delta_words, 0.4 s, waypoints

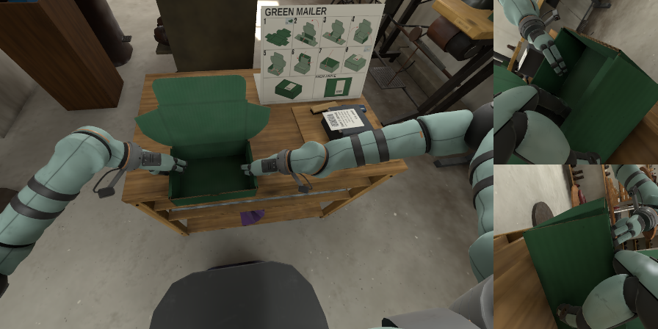R 32 512 271, -31 84 45, -95 -21 -25, 6, tips 14 32 103, 17 50 104, 4 50 105. L -188 482 241, 4 98 21, -99 7 -15, 27, tips 13 -19 105, 17 -58 105, 4 -58 105. Base. Head -8 46. Camera 535, 3 87 49, 100 -4 0

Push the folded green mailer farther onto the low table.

R right 1 down 12 away 1 tipaway 2 close 5t500505499i500497499m500497499 L right 1 down 29 tipnear 2 cw 2 tipright 1 close 7t500496500i500504500m500504500 B500500500 E501500
